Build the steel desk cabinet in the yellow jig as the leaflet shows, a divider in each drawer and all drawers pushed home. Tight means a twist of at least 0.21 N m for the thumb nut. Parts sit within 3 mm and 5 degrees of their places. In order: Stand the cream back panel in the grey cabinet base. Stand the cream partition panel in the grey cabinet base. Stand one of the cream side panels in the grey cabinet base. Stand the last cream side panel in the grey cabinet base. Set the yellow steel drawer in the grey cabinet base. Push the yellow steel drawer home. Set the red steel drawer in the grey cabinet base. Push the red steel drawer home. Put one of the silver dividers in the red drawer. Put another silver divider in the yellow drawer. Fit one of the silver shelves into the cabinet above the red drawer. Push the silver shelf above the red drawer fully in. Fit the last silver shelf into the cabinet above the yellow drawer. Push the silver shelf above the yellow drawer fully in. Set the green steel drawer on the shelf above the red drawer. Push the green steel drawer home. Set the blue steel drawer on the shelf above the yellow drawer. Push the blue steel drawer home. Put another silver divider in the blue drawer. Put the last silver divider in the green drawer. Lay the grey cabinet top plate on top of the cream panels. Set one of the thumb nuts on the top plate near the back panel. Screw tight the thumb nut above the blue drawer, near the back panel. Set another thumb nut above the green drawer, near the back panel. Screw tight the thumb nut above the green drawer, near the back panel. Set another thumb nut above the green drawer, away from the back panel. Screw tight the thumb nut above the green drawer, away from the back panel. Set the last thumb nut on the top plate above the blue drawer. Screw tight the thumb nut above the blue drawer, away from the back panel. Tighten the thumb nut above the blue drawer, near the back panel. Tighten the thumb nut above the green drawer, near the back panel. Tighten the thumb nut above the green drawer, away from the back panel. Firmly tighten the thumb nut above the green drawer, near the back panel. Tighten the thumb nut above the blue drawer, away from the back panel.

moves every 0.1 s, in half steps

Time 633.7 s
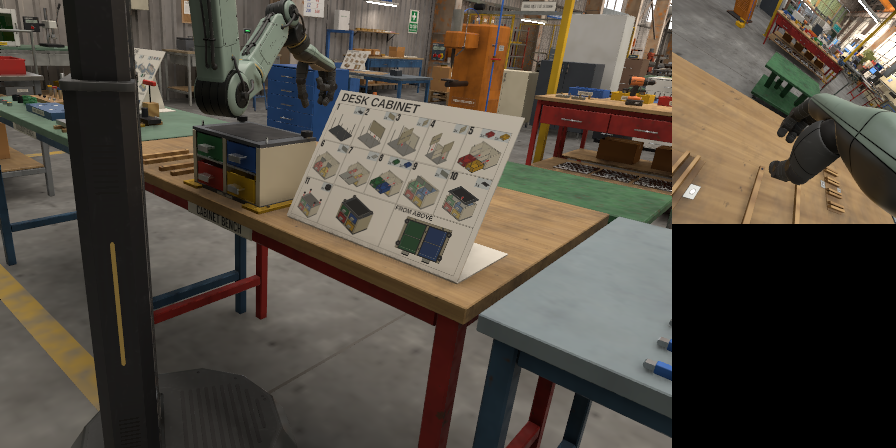C520 R484544629504600506576493565045t519524649i531587650m508588650r487548580e437532533

R569514490498508500500
R595518487498510500500
R609520483500512498500
R614522480500514498500
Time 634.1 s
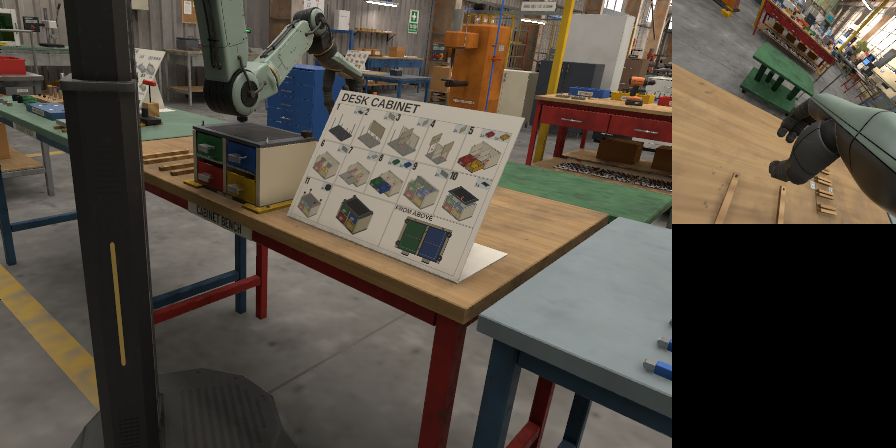C520 R506549626504600504581494558045t519524649i531587650m508588650r487548580e441531535

R614522480500514498500
R614522480497514496500
R616522479497514496500
R616522479500514498500
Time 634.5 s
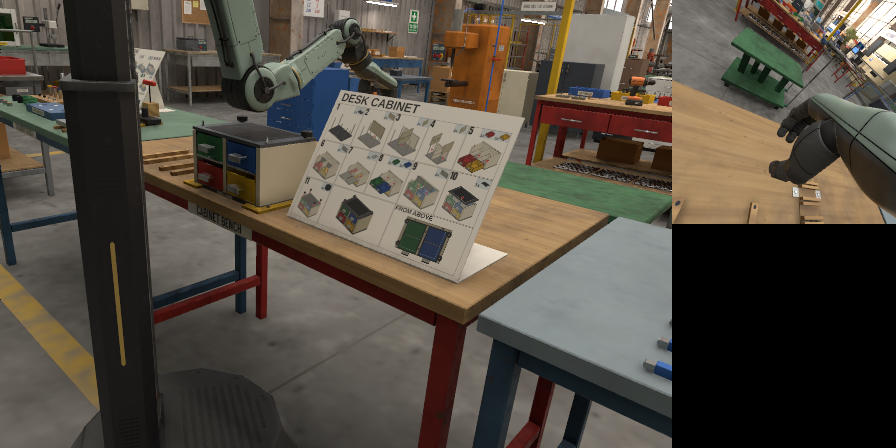C520 R532554621504600502587495550045t519524649i531587650m508588650r487548580e450529541

R616522479500512498500
R614522478500512498500
R614522478502512498500
R616524477501512496500
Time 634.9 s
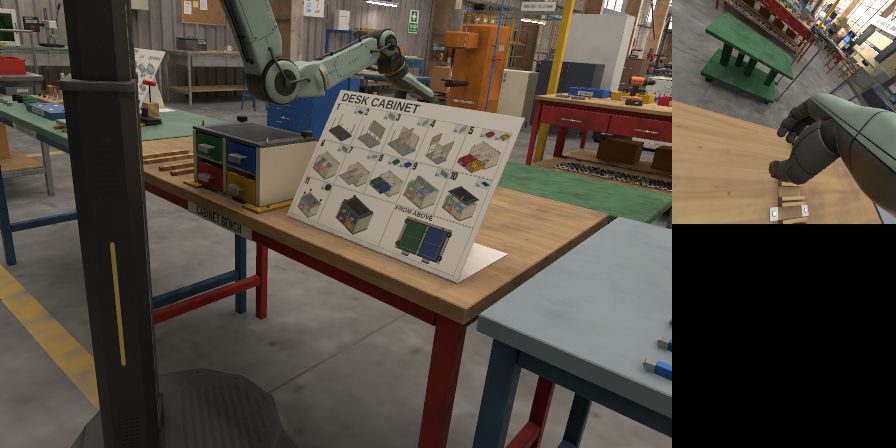C520 R558559616504600502591495542045t519524649i531587650m508588650r487548580e463525545

R616526477499512496500
R614528478500512498500
R610530479502512498500
R598534481502510498500
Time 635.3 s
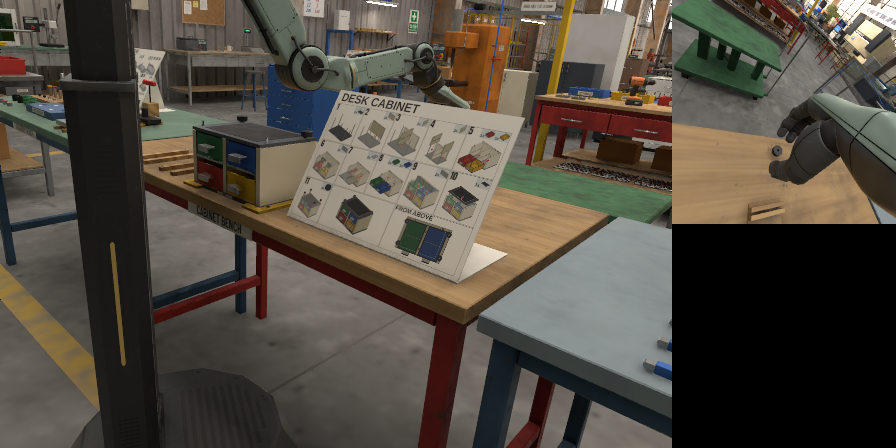C520 R582566611504600501594496534045t519524649i531587650m508588650r487548580e479517550

R584538482500508498500
R562542486502506498500
R535550493502504498500
R512540498
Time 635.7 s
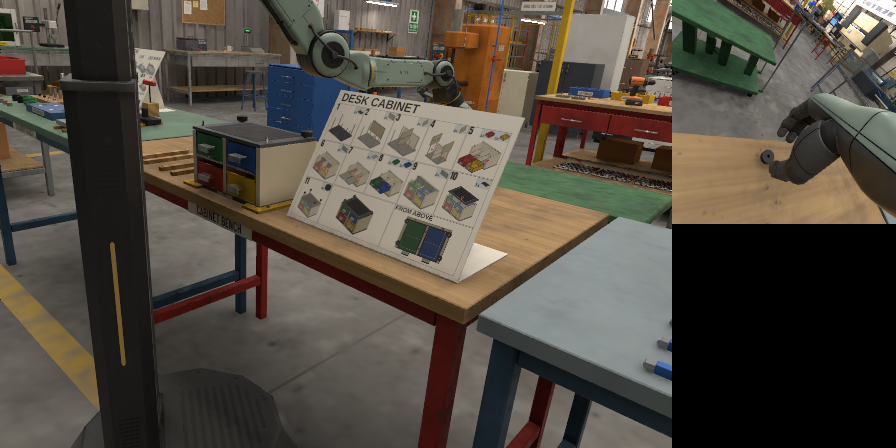C520 R594576608504600501595496530045t519524649i531587650m508588650r487548580e490509552

R500518502
R498502502
hold
hold
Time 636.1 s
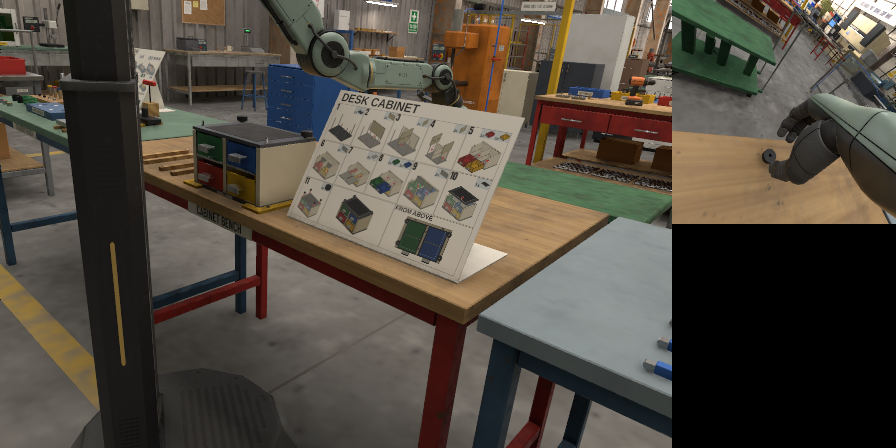C520 R594577608505600502595495530045t519524649i531587650m508588650r487548580e490509552

R500504500
R500524500
R500546500
R500550500
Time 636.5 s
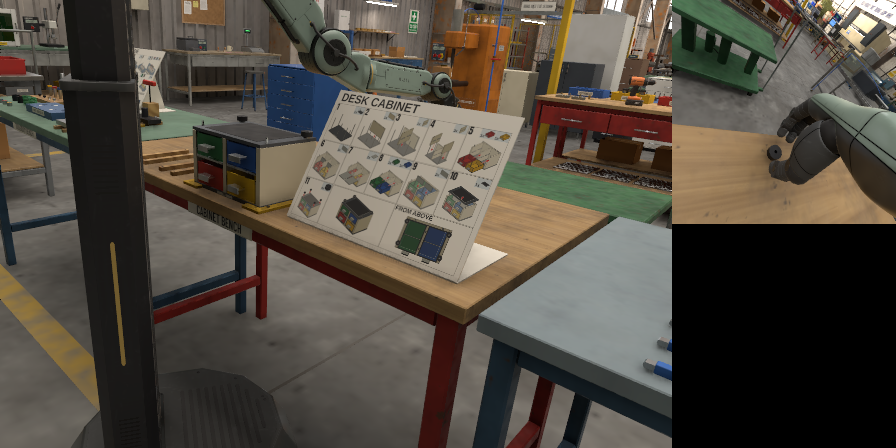C520 R594583608505600501595495530045t519524649i531587650m508588650r487548580e491508553

R500542502
R500524500
R500506500
hold
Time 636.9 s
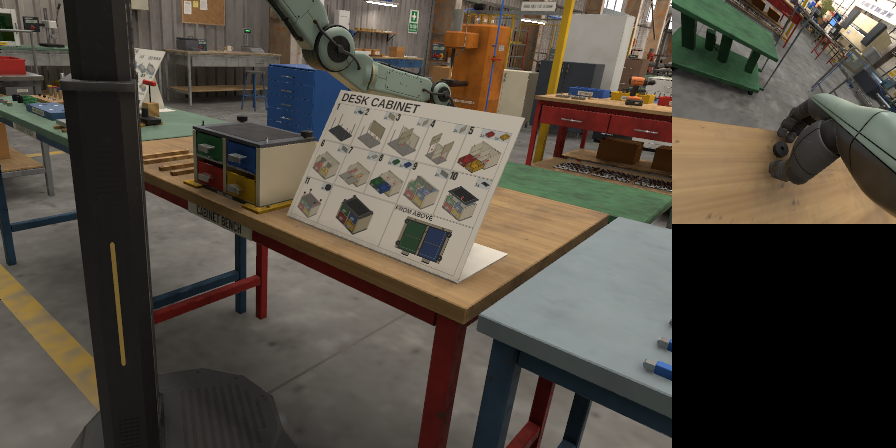C520 R594588609505600502595495530044t519524649i531587650m508588650r487548580e493506554

Rt500502500i500499500m500498500
Rt500505500i500496500m500495500
Ri500496500m500495500
Rt500505500i500496500m500495500
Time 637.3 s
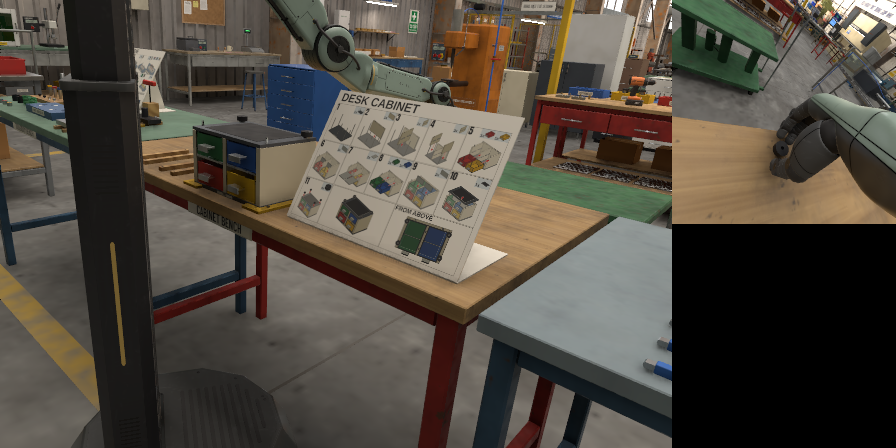C520 R594588609505600502595495530036t519528649i531584650m508583650r487548580e493506554

Rt500504500i500496500m500495500
Rt500504500i500496500m500495500
Rt500504500i500496500m500494500
Rt500505500i500496500m500494500
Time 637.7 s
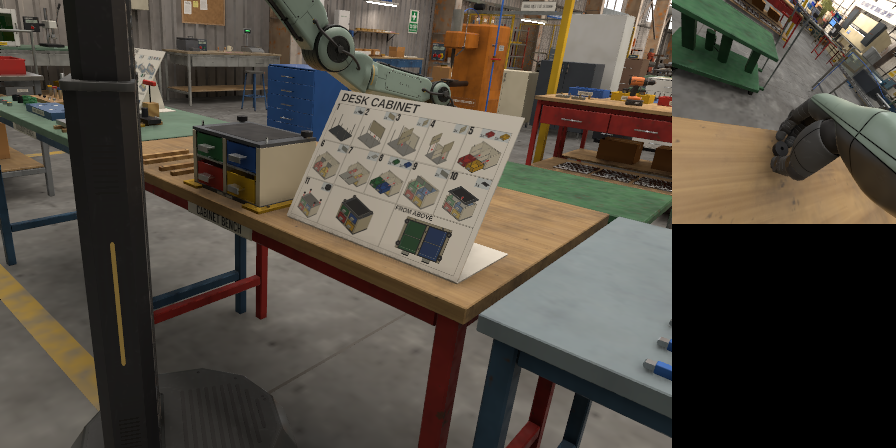C520 R594588608505600502595495530026t519533649i531579650m508576650r487548580e493506554

Rt500505500i500495500m500494500
Rt500501500i500495500m500499500
Ri500495500
Rt500505499i500499500m500496499
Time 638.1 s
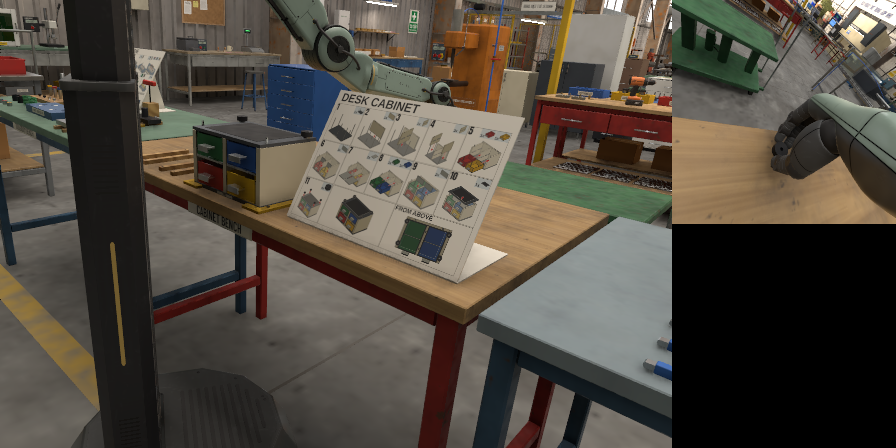C520 R594588609505600502595495530022t519533649i531574650m508575650r487548580e493506554

Rt501511498i499498499m499493498r500501498
Rt501516496i499496498m499492497r500500496
Ri499495498
Rt501515496i499494498m500492497r500500497
Rr500500497
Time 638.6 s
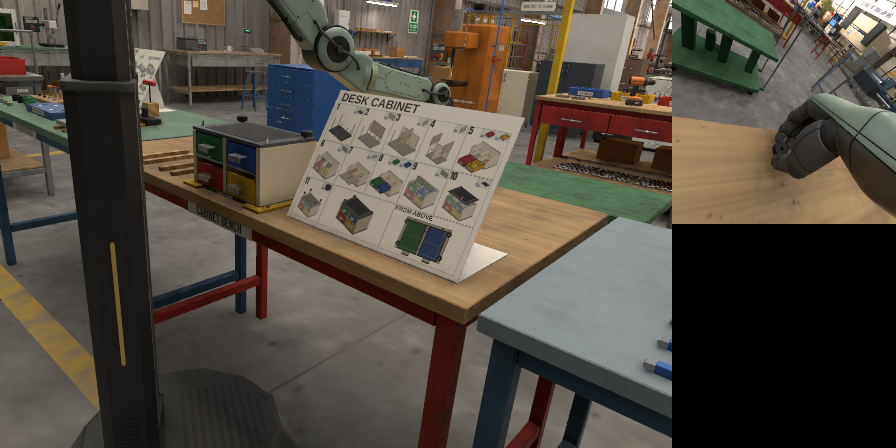C520 R594588608505600502595495530020t519535649i530575650m508573650r487548576e493506554

Rr500500497
Rr500501497
Rr500501497
hold
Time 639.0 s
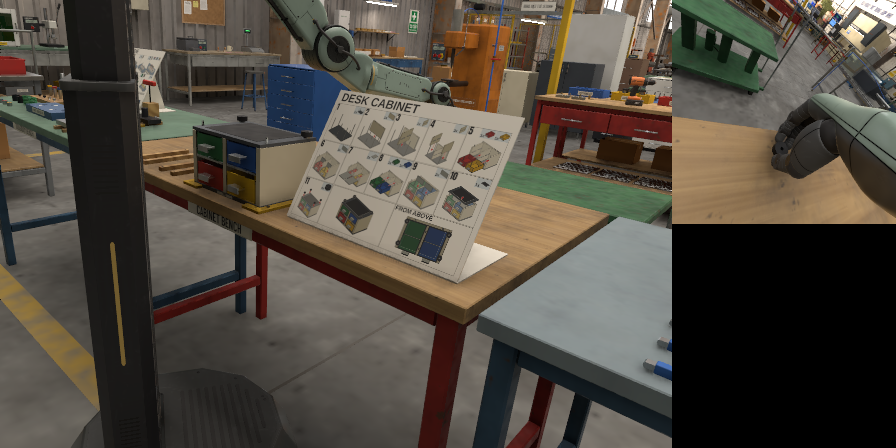C520 R594588608505600502595495530020t519535649i530574650m508573650r487549571e493506554

Rr500501497
R502502500
hold
Rr500502499
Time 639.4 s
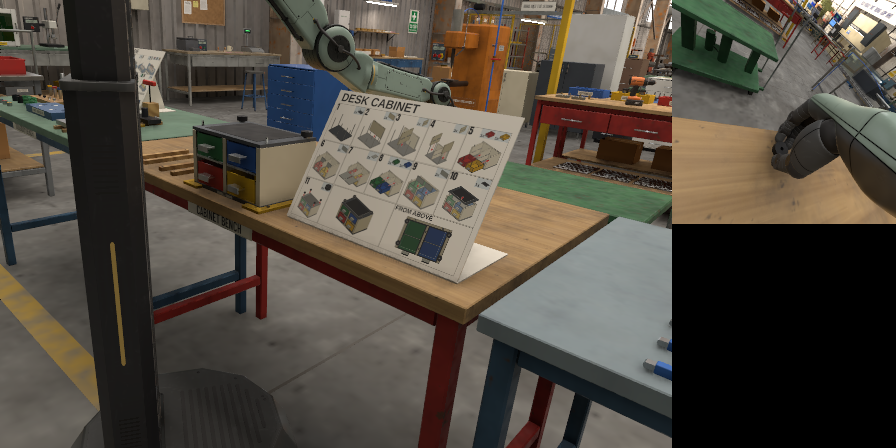C520 R594588608505600502595495530020t519535649i530574650m508573650r487552568e493506554

hold
hold
R498476500t501516495i499493498m499492496
R492450502500498500500
R471444510500492502500
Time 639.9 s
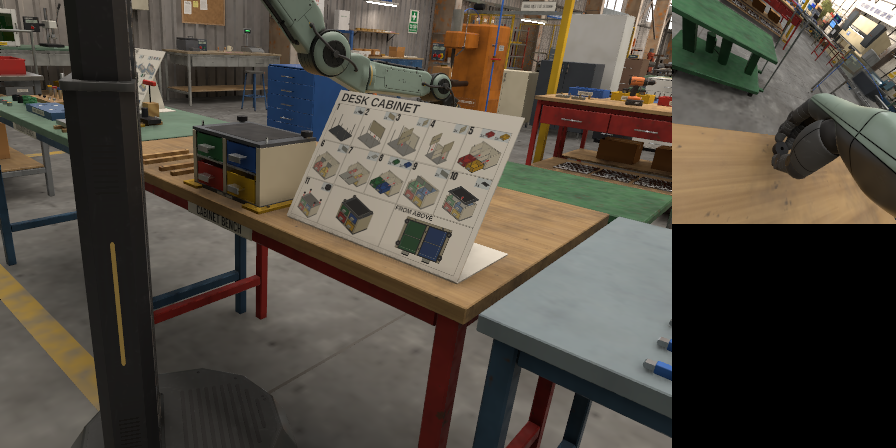C520 R593581609505600502595495531019t519536648i530574650m508573650r487552568e490508553

R450454514501486506500t501515496
R457470510501488504500
R483488505500494502500
Ri499494498m500492497
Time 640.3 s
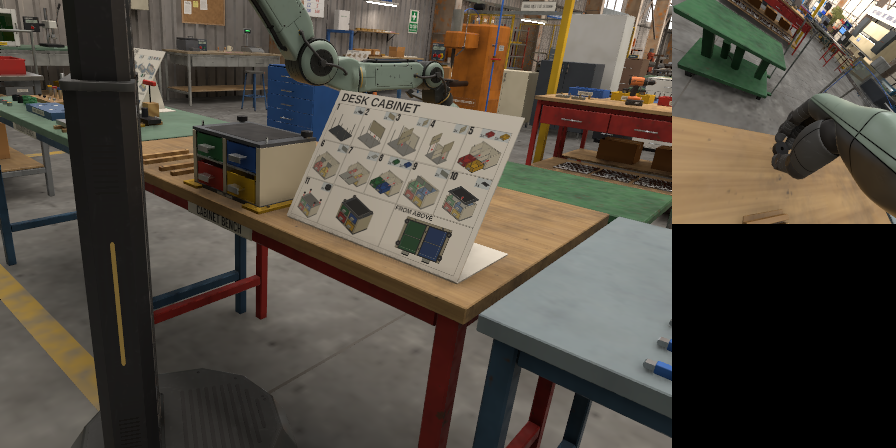C520 R586575611503600502592496538019t519536648i530574650m508573650r487552568e484513550

Rt500511498i499496499m500494498r500500499
hold
B497500500
Rt501511497 B491500501
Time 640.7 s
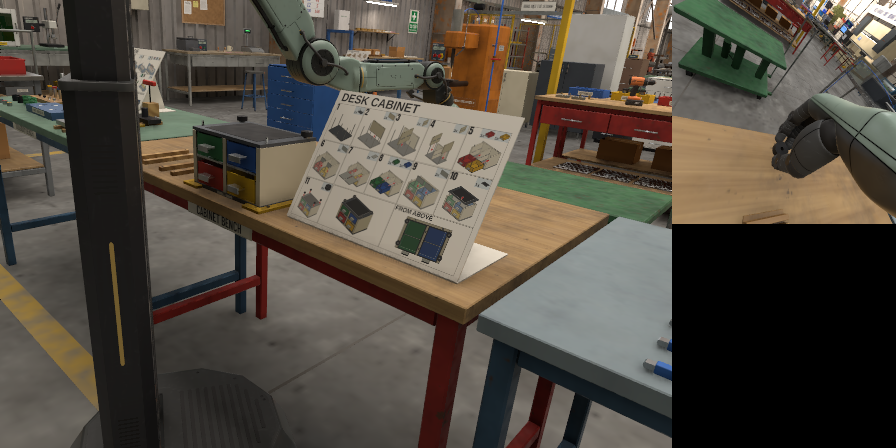C520 R586576611502600502593497538020t519535649i530575650m508574650r487552567e484513550

B483500503
B475500505
B468500507
B461500509
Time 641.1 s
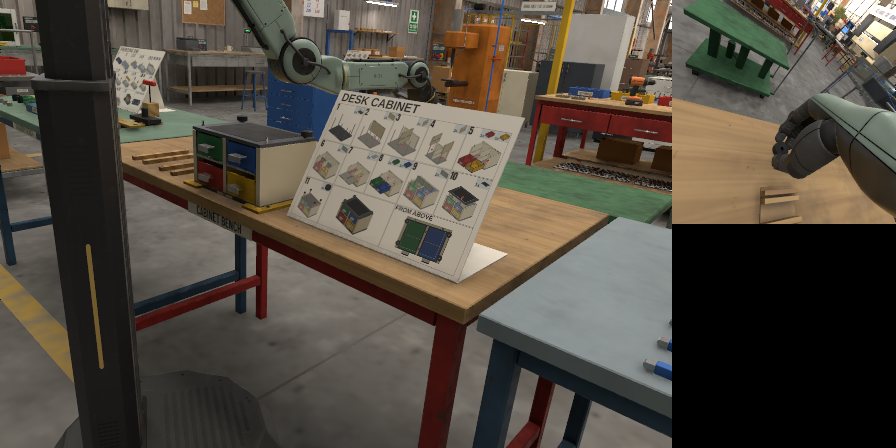C520 R573576609502600503592497539020t519535649i530575650m508574650r487552567e474513547

B455499510
B450499510
B445499508
B442500508
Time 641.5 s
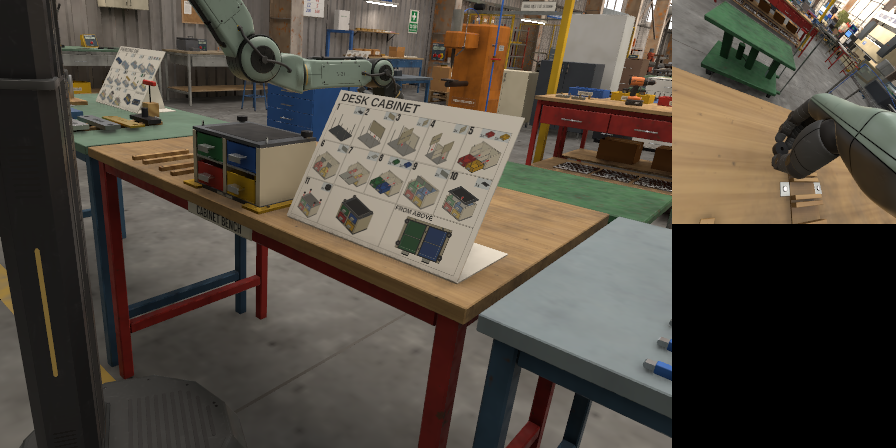C520 R548576606502600503591497542020t519535649i530575650m508574650r487552567e452513542

B441499509
B439499512
Rt501512497i500495498 B439499510
B440500509
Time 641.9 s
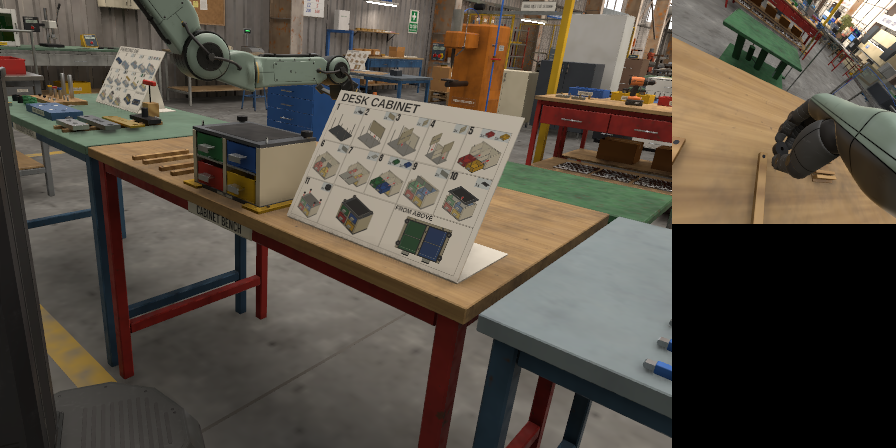C520 R519576601502600503589497545020t519535649i531574649m508574650r487552567e426513534

B443500509
Rt501511497i499496499 B446499510
B450499510
B456500506
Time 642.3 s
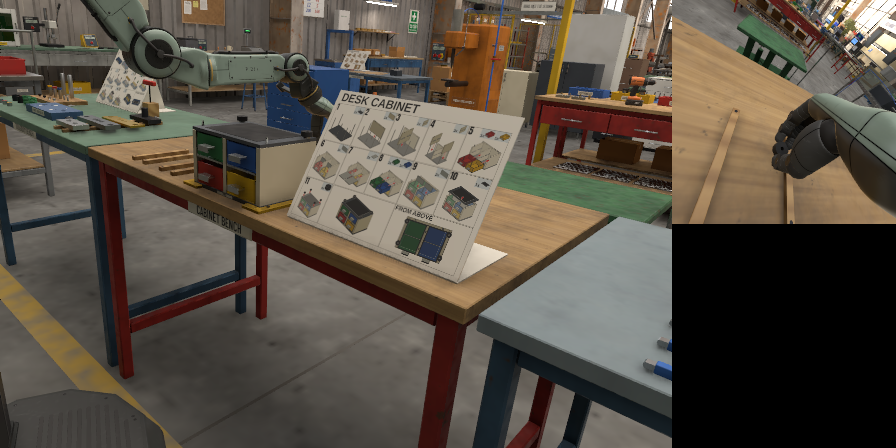C520 R494575596502600503588497547020t519535649i530575649m508574650r487552567e402513526

B462500505
B468500506
B475500505
B483500503
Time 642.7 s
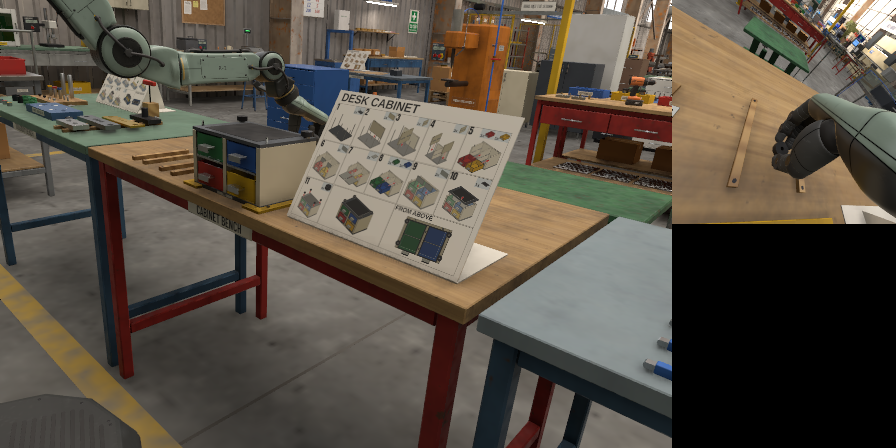C520 R481575593502600503587497549020t519535649i530575649m508574650r487552567e388513521

B491500502
hold
hold
hold
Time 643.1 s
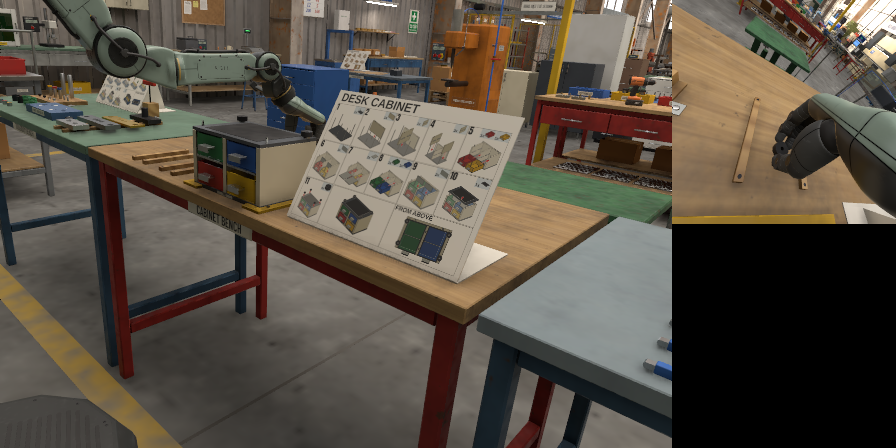C520 R480576593502600503587497549020t519535649i530575649m508574650r487552567e386513520

hold
hold
hold
hold
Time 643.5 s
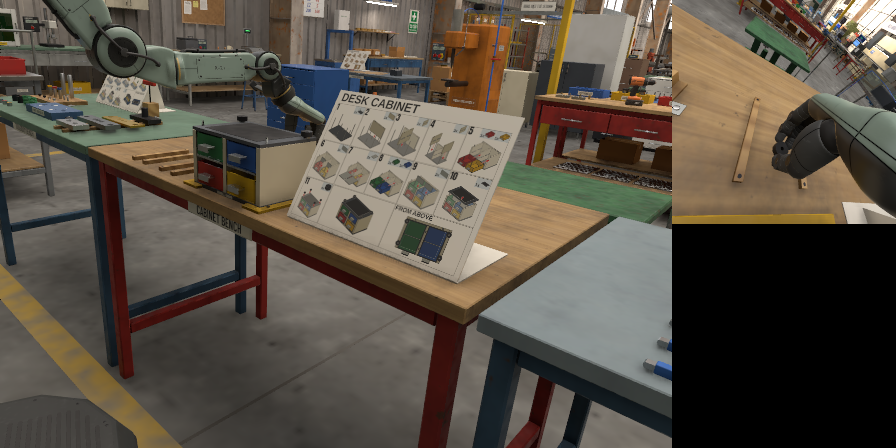C520 R479576593502600503587497549020t519535649i530575649m508574650r487552567e386513520

hold
R487472496500494500500
R472442491500488500500
R460426483500484500500t501512497i499495499
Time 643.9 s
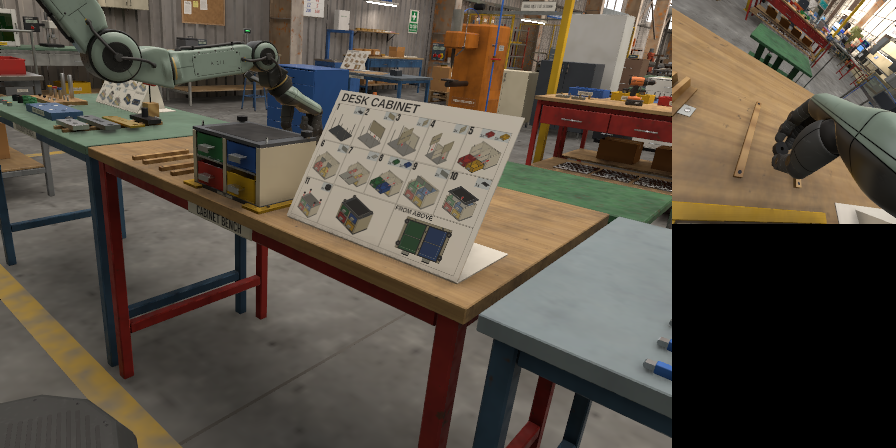C520 R476567591502600503584496554020t519535649i530575649m508574650r487552567e384515518

R451422479498482500500t501514496i499493498m500492497
R442426473498480500500t501516496
R432430466500476502500m500491497
R425436460500476502500
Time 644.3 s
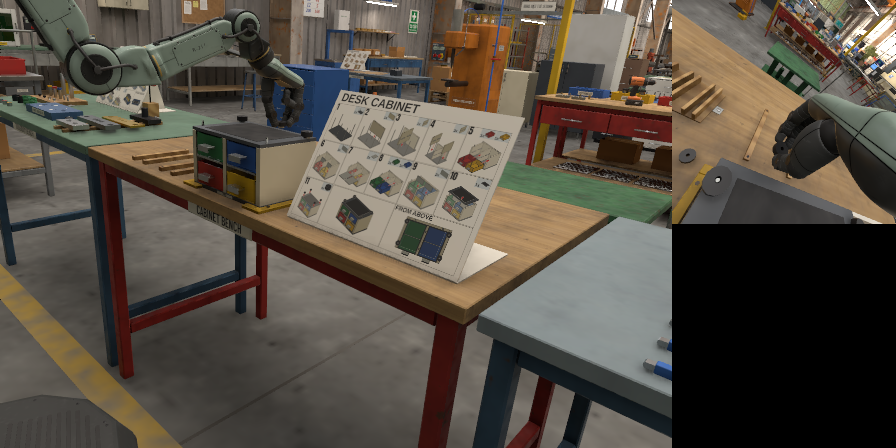C520 R462551585503600504574495567019t519536649i530574649m508574651r487552567e376521512

R420440455498476500500t502515496m500491496
R415450449498476500500
R412460446498474502500
R411470442498474502500
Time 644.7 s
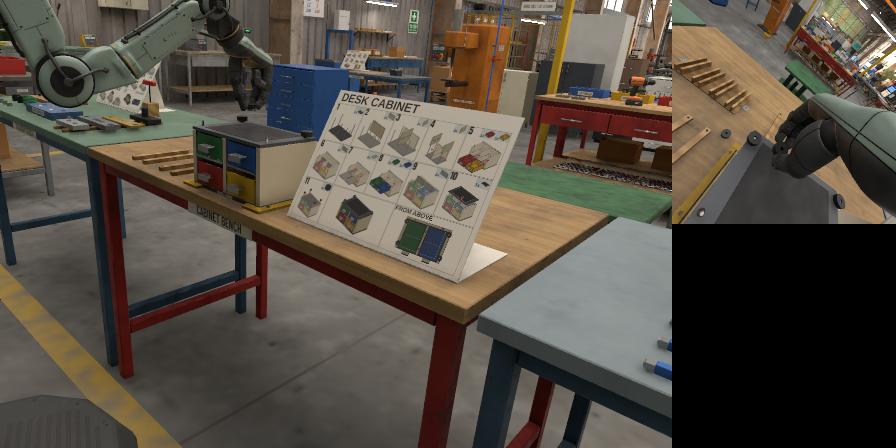C520 R443540574504600504561494579019t519536649i531574649m509573650r487552567e366527503

R411478440500476502500
R413494442500478502500
R418510447498480502500
R442528462498486502500
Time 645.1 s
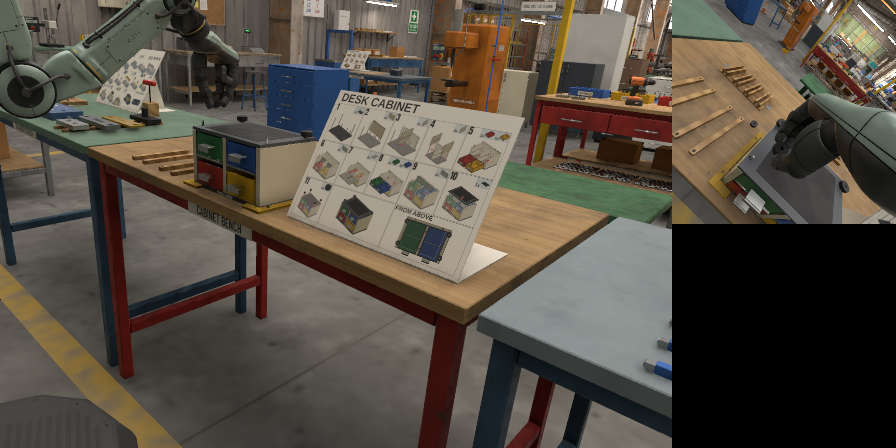C520 R425540562504600505548494588019t519536649i531574649m509573650r487552567e353531493

R474542481
R493534495498498502500
hold
R500502500
